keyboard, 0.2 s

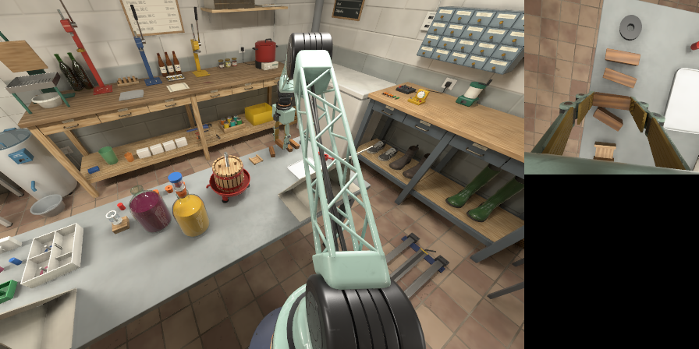R 123 738 1075, 0 100 1, 55 1 -84, 87. Camera 1588, 0 70 72, 100 0 0

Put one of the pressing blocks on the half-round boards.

> a16 r40 s17 q7 x15
